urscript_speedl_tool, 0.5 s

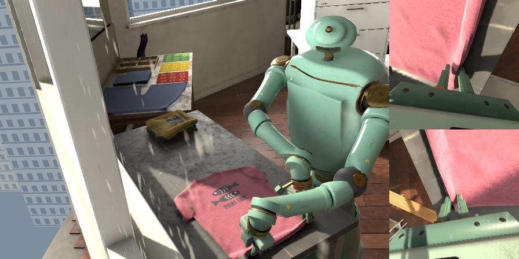R 321 847 892, 12 97 -22, -46 25 85, 15. L 111 847 771, -13 96 26, 45 29 -85, 21. Base. Camera 1676, -4 47 88, 100 8 0

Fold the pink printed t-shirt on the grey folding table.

speedl(in_tool([0.000, -0.008, -0.010, 0.06, -0.01, 0.00]), a=5) # right
rq_move(90) # right
speedl(in_tool([0.000, 0.002, -0.011, 0.01, 0.00, 0.00]), a=5) # left
rq_move(89) # left
set_base([0.000, 0.000, 0.000])
